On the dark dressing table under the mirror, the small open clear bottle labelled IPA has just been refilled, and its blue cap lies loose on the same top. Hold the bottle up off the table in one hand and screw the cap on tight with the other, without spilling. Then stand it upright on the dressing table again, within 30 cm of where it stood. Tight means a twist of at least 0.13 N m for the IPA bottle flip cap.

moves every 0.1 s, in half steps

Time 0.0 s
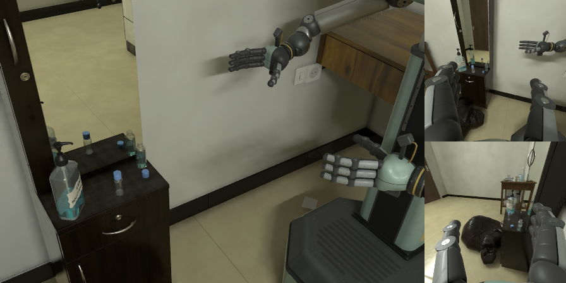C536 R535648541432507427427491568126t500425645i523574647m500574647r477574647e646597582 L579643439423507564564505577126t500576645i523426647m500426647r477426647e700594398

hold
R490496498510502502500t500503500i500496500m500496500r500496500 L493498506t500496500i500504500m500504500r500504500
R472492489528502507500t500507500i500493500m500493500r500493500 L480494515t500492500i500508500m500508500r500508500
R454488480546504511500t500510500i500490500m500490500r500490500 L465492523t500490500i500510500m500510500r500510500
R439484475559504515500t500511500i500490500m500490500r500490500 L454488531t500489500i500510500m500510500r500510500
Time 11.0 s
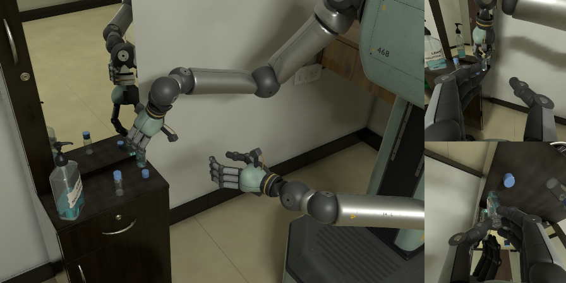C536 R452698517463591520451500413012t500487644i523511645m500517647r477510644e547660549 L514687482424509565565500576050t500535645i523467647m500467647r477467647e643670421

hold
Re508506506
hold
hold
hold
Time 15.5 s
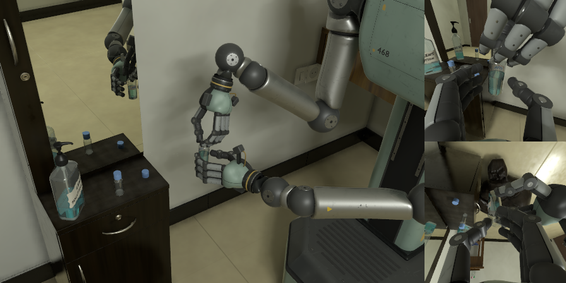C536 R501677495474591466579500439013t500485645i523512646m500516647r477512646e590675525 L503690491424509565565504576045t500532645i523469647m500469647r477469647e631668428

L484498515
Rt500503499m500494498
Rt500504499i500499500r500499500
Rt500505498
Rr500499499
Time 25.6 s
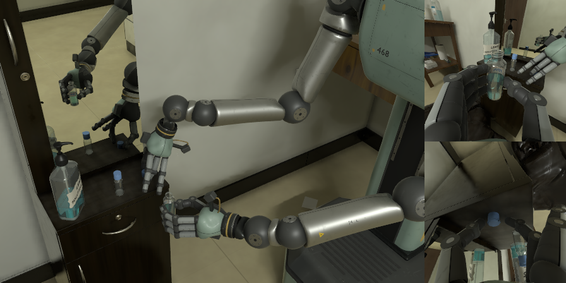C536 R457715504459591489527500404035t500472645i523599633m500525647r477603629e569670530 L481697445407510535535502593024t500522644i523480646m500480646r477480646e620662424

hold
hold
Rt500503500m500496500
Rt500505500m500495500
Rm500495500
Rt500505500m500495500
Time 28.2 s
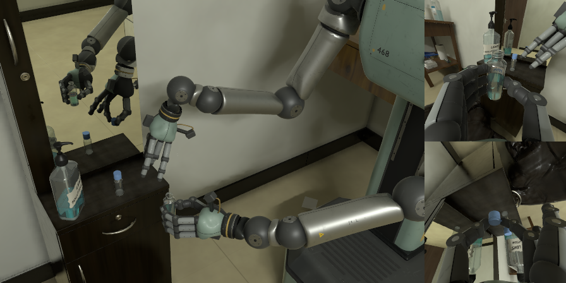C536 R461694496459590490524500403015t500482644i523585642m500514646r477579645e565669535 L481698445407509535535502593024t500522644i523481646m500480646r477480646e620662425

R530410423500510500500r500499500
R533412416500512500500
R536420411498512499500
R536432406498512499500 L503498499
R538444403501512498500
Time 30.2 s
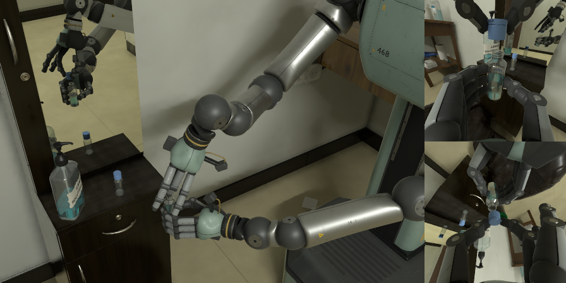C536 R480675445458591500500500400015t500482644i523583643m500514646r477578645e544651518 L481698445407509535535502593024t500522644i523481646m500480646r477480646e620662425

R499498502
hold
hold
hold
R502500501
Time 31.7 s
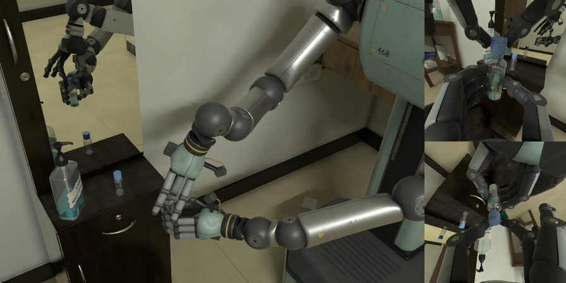C536 R480680446456590501500501400015t500482644i523583643m500514646r477578645e545653520 L481698445407509535535502593024t500522644i523481646m500480646r477480646e620662425

R502504501
R502504501
R502502501
R502502501 L502498501502500501500
R502504501
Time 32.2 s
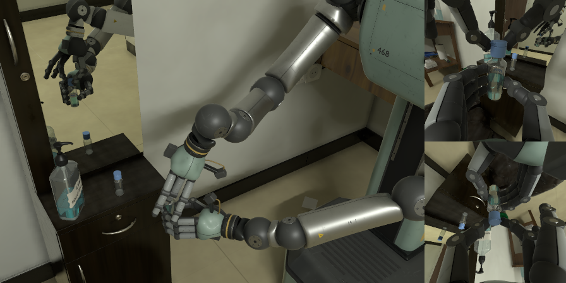C536 R480681446456590501500501400014t500482644i523583643m500514646r477578645e546653520 L481699445407509535535502593024t500522644i523481646m500480646r477480646e620662425

R502506501
R502498501 L502498501
L502496501
hold
hold
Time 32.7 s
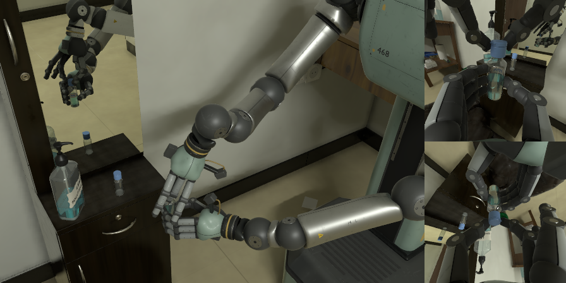C536 R480681446456590501500501400014t500482644i523583643m500514646r477578645e546653520 L481699445407509535535502593024t500522644i523481646m500480646r477480646e620662425

hold
hold
R497496501500500487500
R495496502499500469500t500508497m500489496
R496496500500500462500t500507498m500490497
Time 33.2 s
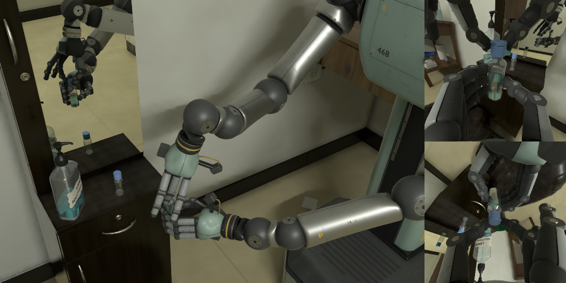C536 R479681446470595501500501400014t500482644i523583643m500514646r477578645e547652515 L481699445407509535535502593024t500522644i523481646m500480646r477480646e620662425

R497498501500500462500
R496498500500500462500t500506498m500491497
R497498501501508465500
R500498500499546479500
R499498502496586494500
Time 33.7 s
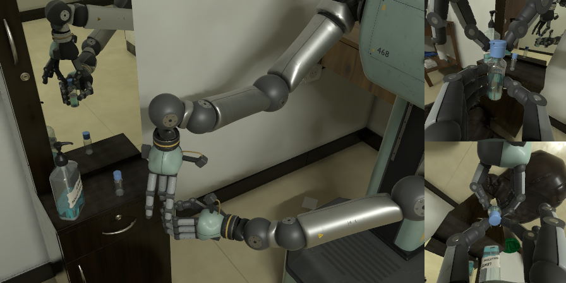C536 R479681446498600501477501403015t500482644i523583643m500515646r477578645e545643503 L481699445407509535535502594024t500522644i523480646m500480646r477481646e620662425

R501498503497604501500m500491497
R501498503496610503500
R502498501496608503500m500492497
R500498500497610501500t500506498e489466477 Lt500479492i500513496m500515494
R499498502497608501500
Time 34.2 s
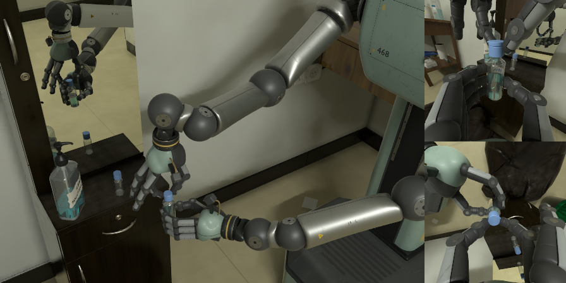C536 R479681447498600501405498468015t500481644i523583643m500514646r477578645e542638501 L481699444407509535535501594024t500522644i523479646m500480646r477481646e620662425

R502498501499608502500
R502498501499608502500
R501498503498610504500e501476479
R503498504498608504500e502492490 Li500516495r500512496
R503498504498608504500e503498495
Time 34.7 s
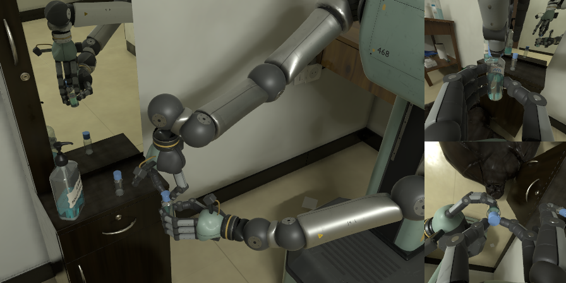C536 R479681447498600502423497564015t500481644i523583643m500514646r477578645e541632497 L481699444407509535535501594024t500522644i523479647m500480646r477481646e619661425

R501498503496610503500e503496493
R501498503496610503500e503498495
R501498503497608501500e503500495
R501498503499608502500e503500495
R501498503499608502500e503496493
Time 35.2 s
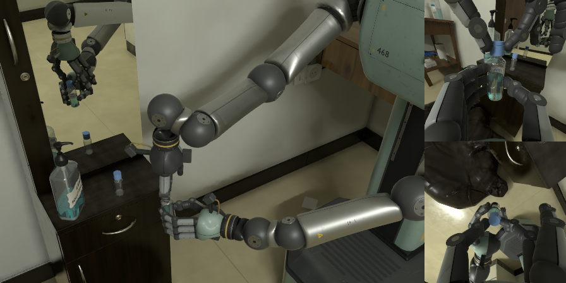C536 R479682447499600502515498599015t500482644i523583643m500515646r477578645e541632497 L481699445407510535535501594024t500522644i523479647m500480646r477481646e620662425

R501498503498608504500e504498495
R501498503496608503500e504500495
R501500503496600503500e503500495
R501500503499562502500e503500495
R501498503500522500500
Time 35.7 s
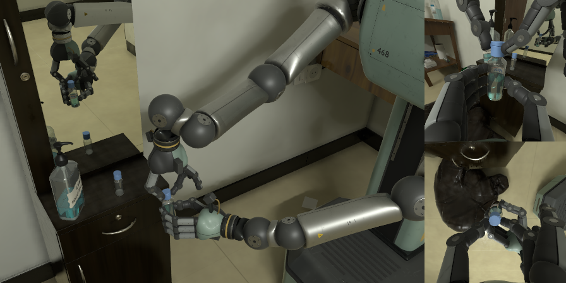C536 R480682446499600501581500559015t500482644i523583643m500515646r477578645e541632497 L481699445407510535536502593024t500522645i523480647m500480646r477481646e620662425

hold
Lt500477491i500514494m500513495
Rt500505499m500492498
Rt500497502i500498500m500501501r500499500
Rt500475507i500496502m500522506r500498501
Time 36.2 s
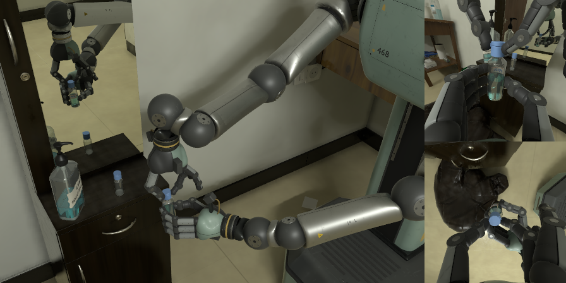C536 R480682446499600501581500558018t500481645i523581644m500517647r477577645e541632497 L481699445407510535536502593024t500522645i523481647m500480646r477481646e620662425

Rt500460505i500494502m500537505r500497501
Rt500452501i500493503m500549500r500497502
Rt500461495m500532497
Rt500474494m500522495
Rt500488496i500499500m500513496
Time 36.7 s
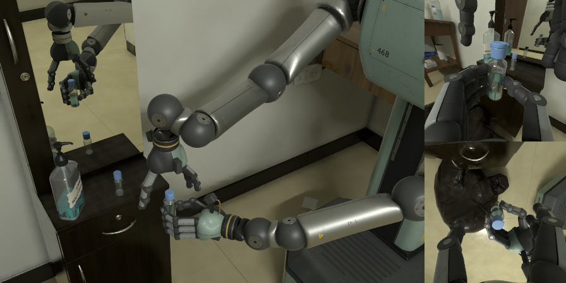C536 R479682447499600501581500559120t500429647i523574647m500567649r477574647e541632497 L481699445407509535535502593024t500522645i523481646m500481646r477481646e620662425

Rt500493497
R501496503500492500500t500498499i500498500m500502499r500498500
R501498503500454500500t500502499i500495500m500495500r500495500
R504498502502414501500t500506499i500492500m500491500r500492500
R504498502502396501500t500509499i500490499m500490499r500490499
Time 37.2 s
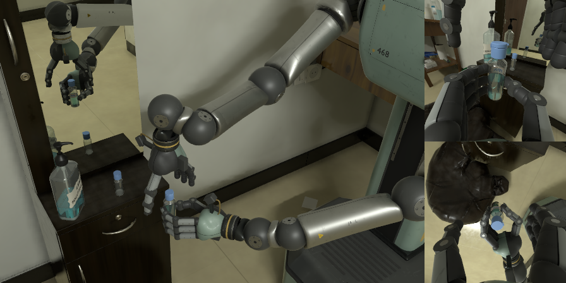C536 R479682447498600501549500587117t500431646i523567647m500565647r477567647e542635499 L481699445407509535535502593024t500522645i523481646m500481646r477481646e620662425

R502496501500392500500t500510499i500490499m500490499r500490499
R502496501501390498500t500508500i500490500m500490500r500490500
R504498502501400498500t500507500i500490500m500490500r500490500
R504498502500438500500t500506500i500489500m500489500r500489500
R504498502499478502500t500507500i500488500m500489500r500488500
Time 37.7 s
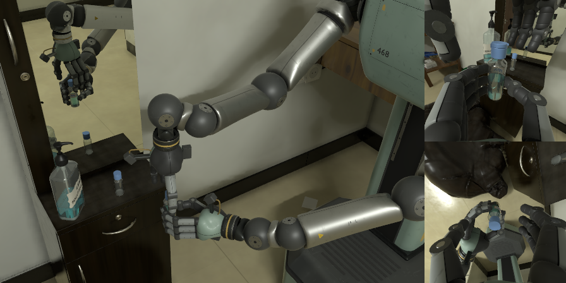C536 R479682447499600501472499596090t500442646i523551646m500550647r477551647e544641502 L481699445407509535535502593024t500522645i523481646m500481646r477481646e620662425

Rt500507499i500488500m500489500r500488500
R502498501500494500500t500508499i500488500m500489500r500488500
R502498501501456498500t500509500i500488500m500488500r500488500
R502498501501414498500t500510500i500488500m500488500r500488500
R502498501500396500500t500510500i500488500m500488500r500488500
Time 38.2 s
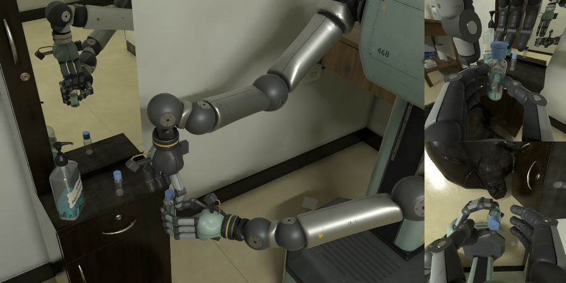C536 R479682447499600501434499575062t500453645i523533647m500533647r477534647e545642503 L481699445407509535535502593024t500522645i523481646m500481646r477481646e620662425

R502498501500392500500t500510500i500490500m500495500r500490500
R502498501500392500500t500510500i500495500m500495500r500495500
R502498501500392500500t500511500i500496500m500496500r500496500
R502498501502392501500t500512500i500498500r500498500
R502498501503392499500t500501500i500499500m500498500
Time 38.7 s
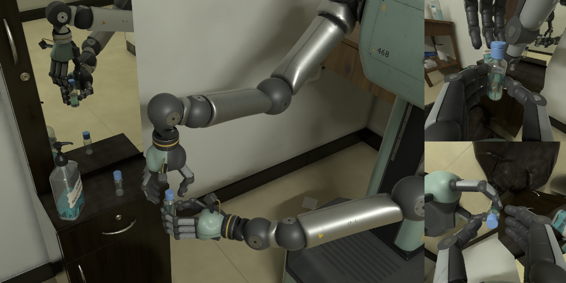C536 R479682447499600501402499483041t500467645i523525646m500526647r477525647e547645503 L481699445407509535535502593024t500522645i523481646m500481646r477481646e620662425

R502498501501392498500t500504499i500497499m500496499r500497499
R502496501501392498500t500503500i500499500m500499500r500499500
R502496501500392500500t500505500i500500501r500501500
R502498501500390500500t500505500i500501500m500501500r500501500
R502498501502392501500t500503500i500499500m500499500r500499500
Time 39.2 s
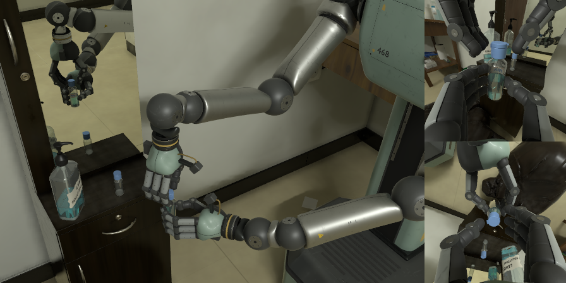C536 R479682447500600501464501407035t500472645i523525647m500525647r477525646e548644501 L481699445407509535535502593024t500522645i523481646m500481646r477481646e620662425

R502498501502398501500t500502500i500501500m500501500r500500501
R502498501501428498500i500501500r500501500
R502498501501462498500m500501500r500501500
R502498501500486500500
hold
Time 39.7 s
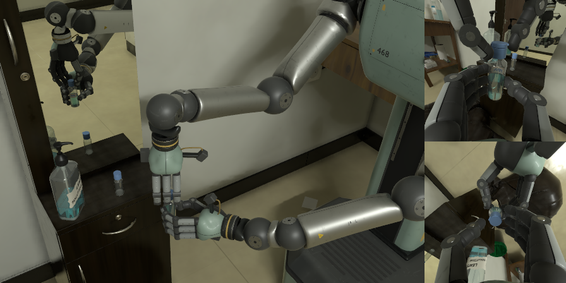C536 R479682447500600501509501400035t500473645i523525647m500525647r477525647e547642499 L481699445407509535535502593024t500522645i523481646m500481646r477481646e620662425

hold
R498500499t500504500i500497500m500496500r500496500 Lt500476490i500512495m500512496r500511496
R495504497t500505500i500495500m500495500r500495500
R496502498t500505500m500495500r500495500
Rt500505500i500495500m500495500r500495500
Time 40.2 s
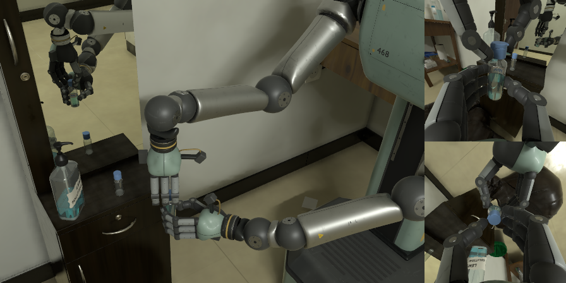C536 R478683446500600501509501400026t500477645i523521646m500521647r477521647e546642500 L481699445407509535535502593024t500522645i523481646m500481646r477481646e620662425

Rt500505500i500495500m500495500r500495500
Rt500505500i500495500m500495500r500495500
Rt500505500i500495500m500495500r500495500
Rt500505500i500495500m500495500r500495500
R501498503t500505500i500495500m500495500r500495500
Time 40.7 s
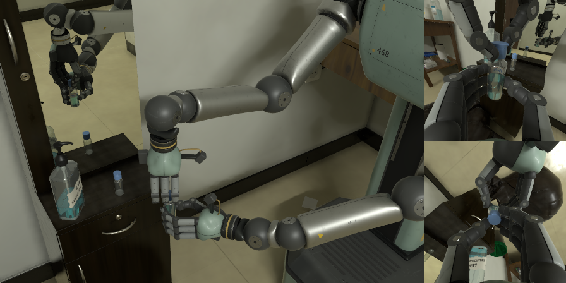C536 R478683446500600501509501400014t500483645i523514647m500515647r477514647e547642500 L481699445407509535535502593024t500522645i523481645m500481646r477481646e620662425

Rt500500499i500495500m500499500r500495500
R503498504t500499500i500495500r500495500
R503498504i500500499m500500499r500495500
Ri500501500r500495500
Rt500505498i500496499m500496499r500498499
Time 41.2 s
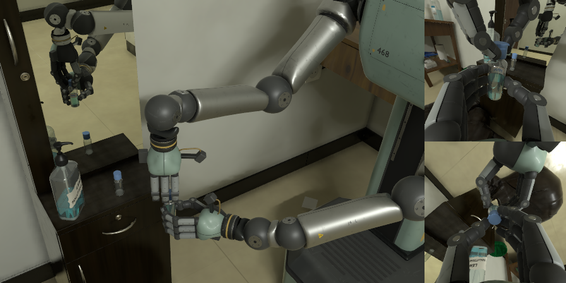C536 R478682447500600501509501400015t500482645i523513647m500515647r477507647e547642500 L481699445407509535535502593024t500522645i523481645m500481646r477481646e620662425

Rt500514494i500491497m500491497r500495497
Rt500519492i500488496m500488496r500493496
Rt500517493
Rt500515494i500489496m500488496
hold
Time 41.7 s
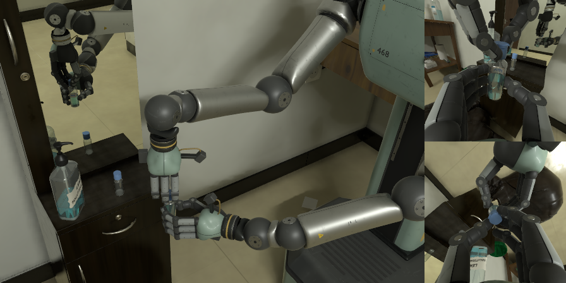C536 R478683447500600501509501400010t500487644i523512647m500514647r477500643e547642500 L481699445407509535535502594024t500522645i523482645m500481646r477481646e620662425

Rt500513494i500488495
R502498501500506500500
R503498504500542500500
R506498507502580501500
R506498507501598503500
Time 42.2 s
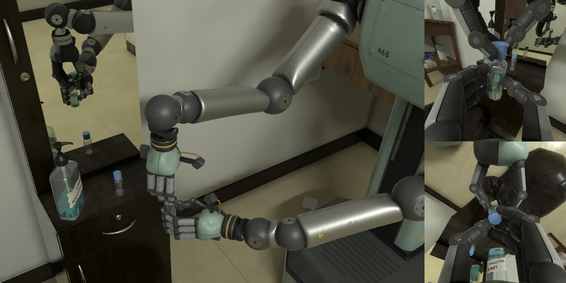C536 R479683447500600502469502405010t500487644i523511647m500514647r477500643e547643501 L481699445407509535535502593024t500522645i523481645m500481646r477481646e620662425

R506498507499600502500t500516493i500487495m500486495r500499500
R508498506499600502500t500518491i500486494m500485494r500498499
R510498502500602500500t500520489i500485493m500484493r500497498
R511498501500602500500
R509498500500602500500t500520490
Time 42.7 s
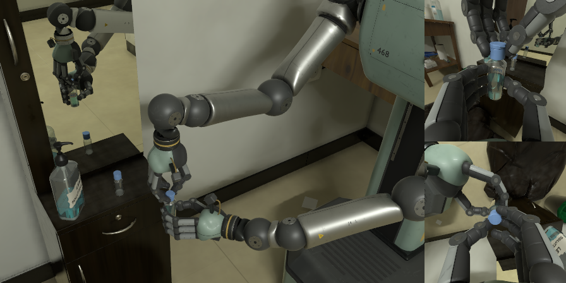C536 R480683448500600501404501470009t500487644i523511647m500514647r477497641e548646503 L481699445407509535535501594024t500522645i523481645m500480646r477481646e620662425

R509498500499600502500m500484493r500499500
R508498497499600502500
R509498495500602500500
R507498494500602500500
R504498495500600500500
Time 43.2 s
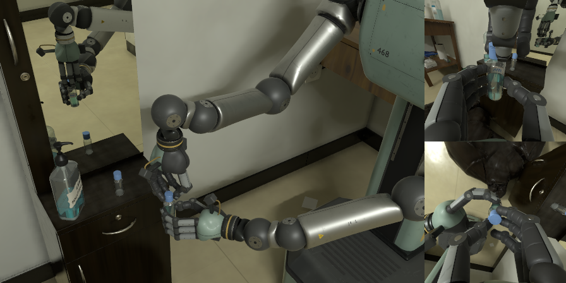C536 R482683447500600501420500561009t500487644i523511646m500514647r477496641e547646504 L481699445407509535535501594024t500522644i523480646m500480646r477481646e620662425

R505498494500600500500
R503496493502602501500
R503496493502602501500
R501498494499602502500
R499498493499598502500
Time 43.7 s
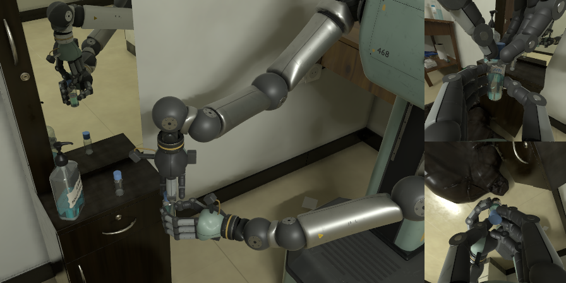C536 R482683446500600501503499600009t500487644i523511646m500514647r477496641e544641502 L481699445407509535535501593024t500522644i523480646m500480646r477481646e620662425

R498498495500582500500
R498496495500570500500
R499496497499564502500t500518491i500484493m500483493
R498498499499562502500
R496498498500562500500e501478479
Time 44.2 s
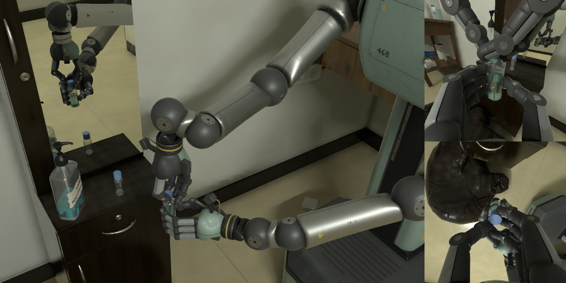C536 R481683444500600501563500577009t500488643i523511646m500514647r477496641e543635498 L481699445407509535536501593024t500521644i523479646m500479646r477480646e620662425

R498498499500556500500
R500498500500536500500
hold
hold
hold
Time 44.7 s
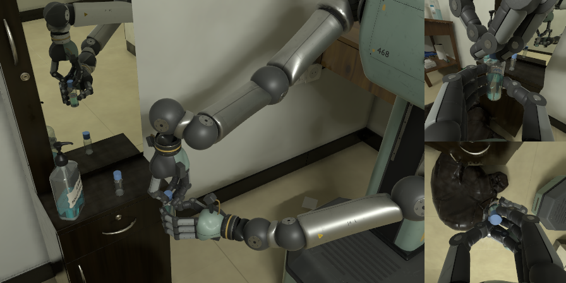C536 R481683444500600501578499562009t500488643i523510646m500514647r477496641e543633495 L481699445407509536536502593024t500521644i523479646m500479646r477480646e620661425

Rm500482492 Lt500489496i500508498m500507498r500507498
Lt500499500i500501500m500501500r500501500
Lt500501500i500499500m500499500r500499500
hold
Lt500501500i500500499m500500499r500500499
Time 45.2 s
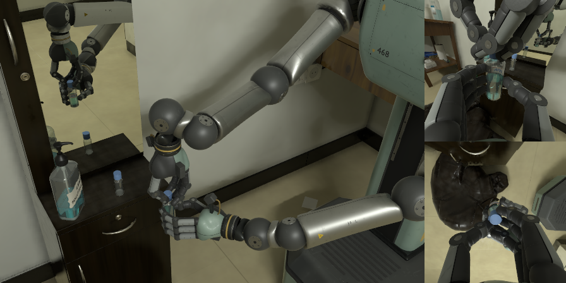C536 R481683444500600501578499562009t500488644i523511646m500514647r477496641e543633495 L481699445407509535536502593028t500523644i523477647m500477647r477477647e620662425

Li500499499m500500499r500500499
Rt500512495i500487495m500485494r500503502 Lt500505500i500495500m500496500r500496500
Rt500510496i500488495m500486494 Lt500510500i500492500m500491500r500491500
Lt500512500i500492500m500490500r500490500
Rt500512495 Lt500508501i500494500m500493500r500493500
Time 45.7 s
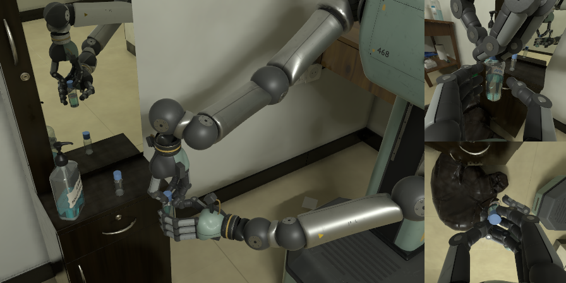C536 R481683444500600501578499562010t500486644i523510647m500513646r477499643e543633495 L481699445407509535535502593046t500532644i523469647m500468647r477468646e620662425

Lm500497500r500497500
hold
Lt500501500
hold
hold
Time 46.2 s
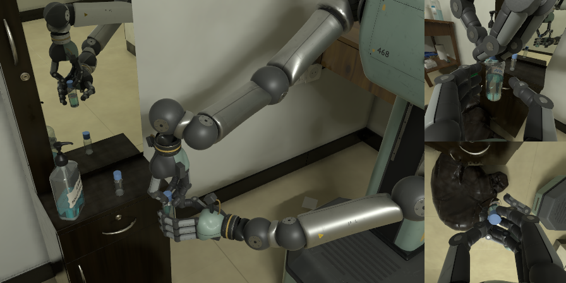C536 R481683444500600501578499562010t500486644i523510647m500513646r477499643e543633495 L481699445407509535535502593050t500535645i523467647m500467646r477467646e620662425

R493498523500490500500 L523500493
R482498547499476502500 L545504484
R473500567499466502500 L564508477
R467500579499458502500 L572506474
R462502588499452502500 L573508473
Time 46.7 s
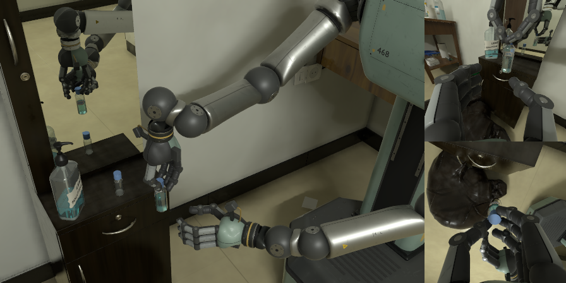C536 R474684459499600500558501582010t500486644i523510647m500513646r477499643e539639507 L495701439407509535535502594050t500535645i523467647m500467646r477467646e633667421

R458502597499448502500t500514494r500500499 L569508475
R457502599499448502500t500516493i500487494m500485494r500499499 L558506481
R456502601501448503500t500518491i500485493m500484493r500498498 L547504485
R458504597501448503500t500519491m500483493r500497499 L527502491
R461504590499452502500r500498499
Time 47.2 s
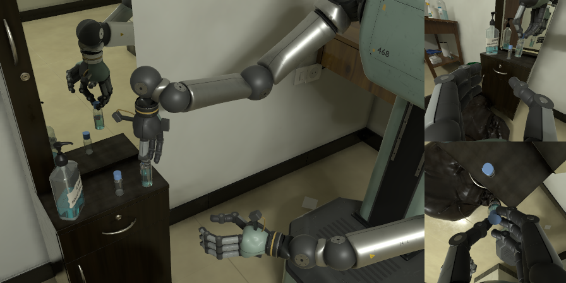C536 R462685486497600499512502599009t500486644i523510646m500513646r477497642e537647523 L507702435407509535535502594050t500535645i523467647m500467646r477467646e647670418

R464506580499456502500
R471510570501462503500
R479518550501474503500t500516493i500486494m500485494r500501501 L502498501
R488530530499484502500t500514494i500487494m500486494r500502501
R497532512499492502500t500512495i500488495m500487495r500503502
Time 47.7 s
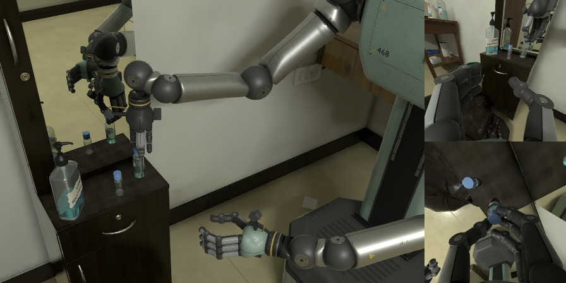C536 R456691500497600497486502599009t500486644i523510646m500513646r477498642e538649529 L507702435407509535535502594050t500535645i523467647m500467646r477467646e647670418

R500526504
R502512501
hold
R503498499
hold
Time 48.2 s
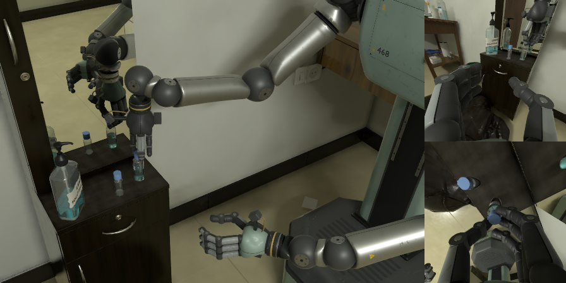C536 R456694500496600497485502599010t500486644i523510646m500513646r477499643e539650528 L507702435407509535535502594050t500535645i523467647m500467646r477467646e647670418

hold
hold
R502498501
R502500501
R502502501
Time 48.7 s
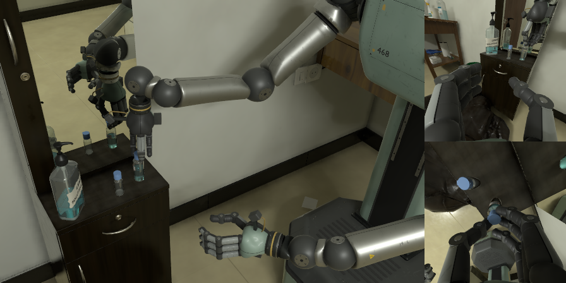C536 R456694500496600497486502599010t500486644i523510646m500513646r477499643e539650528 L507702435407509535535502594050t500535645i523467647m500467646r477467646e647670418

R503504499
R503504499
R502502501
R502502501
R502502501
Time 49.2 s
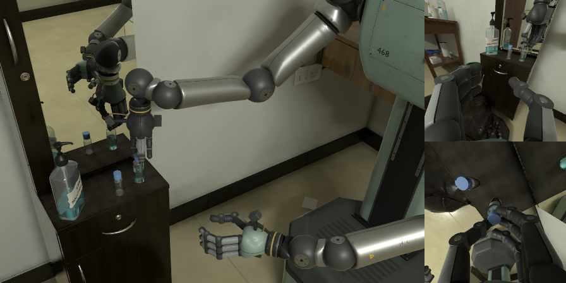C536 R456696500496600497485502599010t500486644i523510646m500513646r477499643e540651527 L507702435407509535535502594050t500535645i523467647m500467646r477467646e647670418

R502504501
R502504501
hold
R502498501t500515494i500487494m500486494r500499499
hold
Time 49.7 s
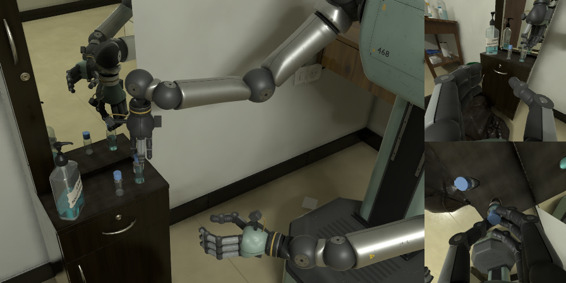C536 R455696500496600497485502599009t500486644i523510646m500513646r477499643e540651527 L507702435407509535535502594050t500535645i523467647m500467646r477467646e647670418

hold
hold
hold
hold
R504498500t500508497i500494497m500493497
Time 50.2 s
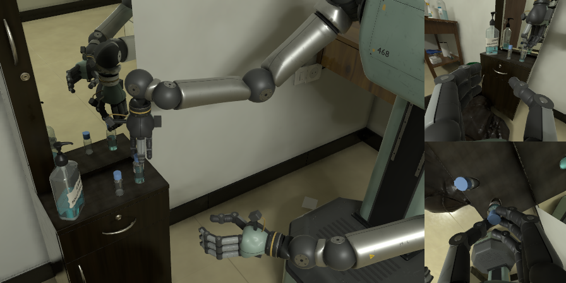C536 R456696500496600497486502599010t500486645i523510646m500513646r477498642e540651527 L507702435407509535535502594050t500535645i523467647m500467646r477467646e647670418

Rt500499500i500499500m500499500
Ri500501500m500501500r500501500
hold
Rt500500499i500501500m500501500r500502501
Rt500499500i500501500r500502501
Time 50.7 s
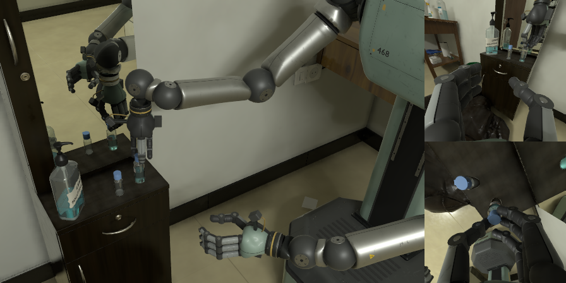C536 R456696500496600497486502599014t500484645i523512647m500515647r477500643e540651527 L507702435407509535535502594050t500535645i523467647m500467646r477467646e647670418

Rt500495500i500505500m500505500r500506501
Rt500490500i500511499m500509499r500516502
Rt500487500i500515499m500513499r500520503
Rt500488500i500514500m500512500r500522503
Rt500488500i500512501m500511501r500520502
